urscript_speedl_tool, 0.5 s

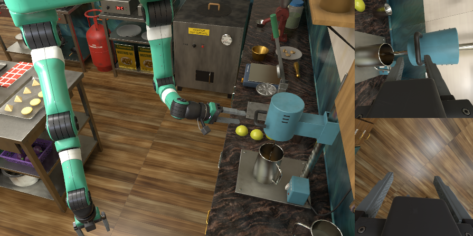R -330 1039 473, 0 100 0, -92 0 -40, 80. L 223 749 789, 94 32 13, 33 -94 -10, 40. Base. Camera 1121, -1 69 73, 100 2 0

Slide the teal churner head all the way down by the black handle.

speedl(in_tool([0.000, 0.000, 0.000, 0.00, 0.00, 0.00]), a=5) # right
rq_move(0) # right
speedl(in_tool([0.000, -0.012, -0.059, 0.00, 0.00, 0.00]), a=5) # left
rq_move(128) # left
set_base([0.000, 0.000, 0.000])
